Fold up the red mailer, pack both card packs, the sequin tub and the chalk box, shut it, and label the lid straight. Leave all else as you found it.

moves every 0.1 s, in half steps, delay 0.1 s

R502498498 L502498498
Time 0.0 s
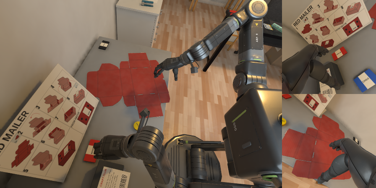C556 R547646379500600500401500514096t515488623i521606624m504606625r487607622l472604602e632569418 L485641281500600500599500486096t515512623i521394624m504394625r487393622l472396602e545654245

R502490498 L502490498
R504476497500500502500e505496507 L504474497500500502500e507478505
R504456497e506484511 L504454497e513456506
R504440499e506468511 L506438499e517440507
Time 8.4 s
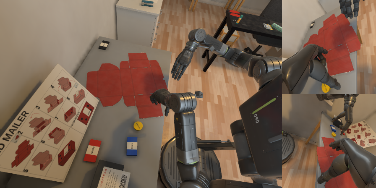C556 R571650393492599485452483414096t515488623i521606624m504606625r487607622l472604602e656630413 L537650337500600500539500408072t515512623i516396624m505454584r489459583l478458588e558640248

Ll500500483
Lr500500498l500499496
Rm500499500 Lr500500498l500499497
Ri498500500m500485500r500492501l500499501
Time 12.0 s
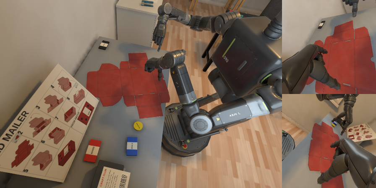C556 R543650452497599483482483403072t515488623i515606624m506543575r490540566l478539560e616630500 L529650389500600500567500425072t515512623i515394624m506457575r490460566l478461560e578640311

hold
R493534495500492500500t500505501i500495501 L489532506
R486568490500484500500t500511502i500490502 L477564508500502500500
R482588487498474500500t500511501i500488501 L469590509500504500500
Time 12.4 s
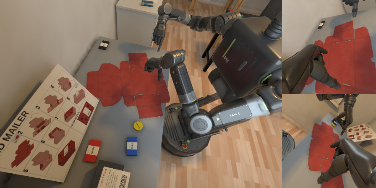C556 R543652453497598483484483403069t515489623i515604624m506543575r490540566l478539560e616630500 L528651390500600500566500425072t515512623i515394624m506457575r490460566l478461560e578640312

R482586489498470500500t500511499i500487495 L469588511
R486582490498470500500t500510494i500489491 L473586511500504502500
R488580492498476500500t499511488i500489484 L481580507
R493568495498486502500t501511484i501489487 L488568502
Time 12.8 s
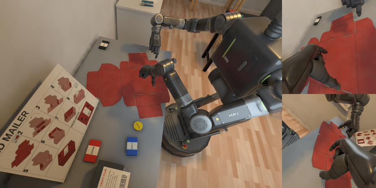C556 R540669451501598481502481402045t515505623i516586621m506543575r490540566l478539560e610633497 L522669392500600499565499424072t515512623i515394624m506457575r490460566l478461560e581644314

R497552496500494502500t501510488i500496493 L496554501
R500528498t500505493i500497497 L500544500
R502510498t500503497i500499499 L500538498
Rt500502499i501495498m500500499r500500499l501500499 L500526498
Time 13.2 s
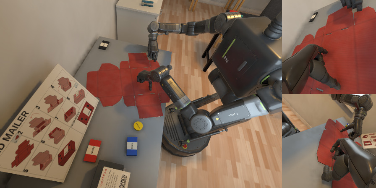C556 R538680450502598481508481402028t516517607i516577608m506543575r490540566l478539560e607637494 L521680393500600499564500423072t515512623i515394624m506457575r490460566l478461560e584647315

Rt500501500i500499500r500501500l501500500 L501520496500500498500
Lt500497501
L501520494
Lt501496502i501499500
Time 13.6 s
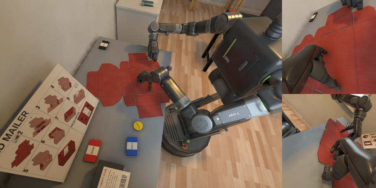C556 R539680450501598481508481402025t516519606i516574607m506543574r490540566l479539560e607637494 L520681393499600500564501423074t514515622i514395624m506457575r490460566l478461560e584647315

hold
Lt501495502
R496498499 Li501498500
Lt501495502
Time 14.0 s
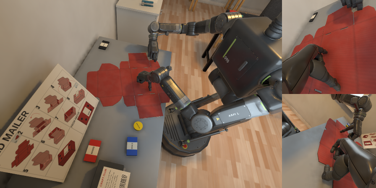C556 R539680450501598481508481402025t516519607i516575607m506543574r490541566l479539560e607637494 L520681393499600500564501423073t515514622i515395624m506457575r490460566l478461560e584647315

Li502498500
Lt502494502
hold
Lt501493502
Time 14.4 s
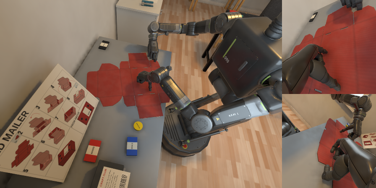C556 R539680450501598481508481402025t516519607i516575607m506543574r490541566l479539560e607637494 L520681393499600500564500423073t515514622i515395624m506457575r490460566l478461560e584647315

R497508496 Lt501493502
R499526492
R500532490 Lt501492502
R500520488
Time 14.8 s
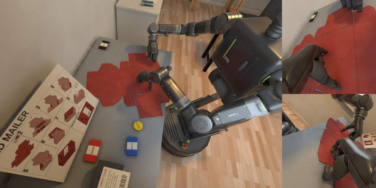C556 R539684449501598481508481402025t516519607i516575607m506543574r490541566l479539560e607639492 L520681393499600500564500423073t515514622i515395624m506457575r490460566l478461560e584647315

R498504488 Lt501492503
R500504486 Lt501491503
R500500488
R501492492
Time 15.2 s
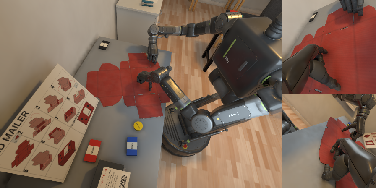C556 R539684448501598481508481402025t516519606i516575607m506543574r490541566l479539560e607639492 L520681393499600500564500423073t515514623i515394624m506457575r490460566l478461560e584647315

R499480494 Lt502491503
R499468492t501500500
R500462488
R501460484t501501500 Lt501490503
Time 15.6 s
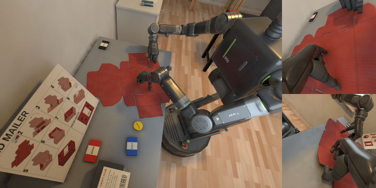C556 R539680447501598481508481402026t516517607i516575607m506543574r490541566l479539560e607638493 L520681393499600500564500423073t515513623i515395624m506457575r490460566l478461560e584647315

R501480494
R495516517t501502499
R493544530
R492550526t500500499
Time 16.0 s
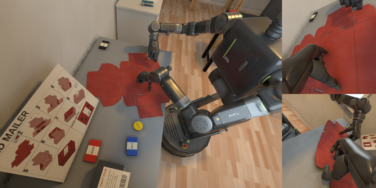C556 R539679448501598481508481402025t517519607i516575607m506543574r490541566l479539560e607637494 L520681393500600500564500423072t515513623i515394624m506457575r490460566l478461560e584647315

R497536505t499500500
R501518482 Lt502490503
R503504473
R502498477
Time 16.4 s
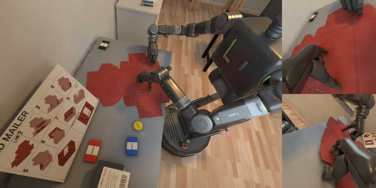C556 R539684448501598481508481402025t516519606i516575607m506543574r490541566l479539560e607639492 L520681393500600500564500423072t515513623i515394624m506457575r490460566l478461560e584647315

R501482484 Lt502490503i501499500
R503462481
R503446469
R506442454 Lt502489503
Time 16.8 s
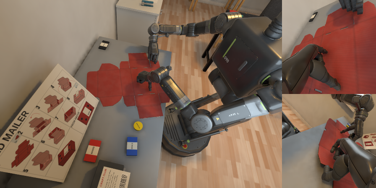C556 R539680446501598482508481402027t516517607i516575607m506543574r490541566l479539560e607639492 L520681393499600500564500423073t515513623i515394624m506457575r490460566l478461560e584647315

R510448439
R510460429t500503499 Lt503488503i501500500
R512478417
R512490415 Lt504488503
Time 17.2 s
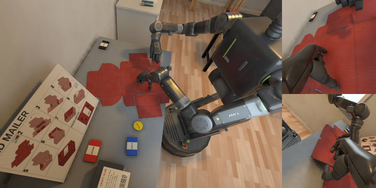C556 R541671435501598482508482402025t517519606i516575607m506543574r490541566l479539560e606638493 L520681393500600500564500423073t514513623i515393623m506457575r490460566l478461560e584647315

R514510414500500500500
R514532418504500499500t499501500 Li500502501
R512552427508500501500
R508566442510500500500 Lt504488504
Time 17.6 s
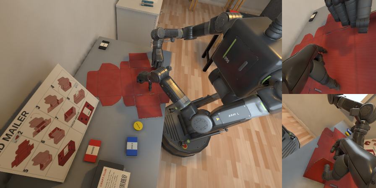C556 R544674419502599483508483402025t516519606i516575607m506543574r490541566l479539560e603642488 L520681393500600499564500423073t514513623i515393623m506457575r490460566l478461560e584647315

R504558463508500501500 Lt505488504
R501534484t500499500 Li501502501
R498492502498500500500t500499501
R496458521494500499500 Li501502501
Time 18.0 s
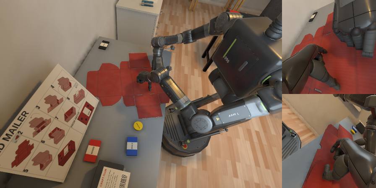C556 R545682413501599488508488401024t516519606i516575607m506543574r490541566l479539560e602647484 L520681393499600500564500423072t514512623i515394623m506457575r490460566l478461560e584647315

R490430536490500500500t501499501 Lt506488504
R490422546490500500500
R492428546492500499500
R491432542 Li500502501
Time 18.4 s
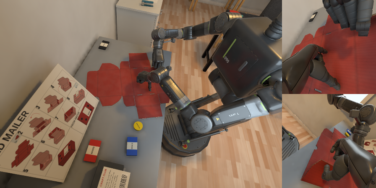C556 R544670420501598482508482402025t516519607i516575607m506543574r490541566l479539560e602642488 L520681393499600500564500423072t515512623i515394624m506457575r490460566l478461560e584647315

R473444541498502498500
R441466547500506498500
R411490548500510498500 Li501503501
R395508539500514500500
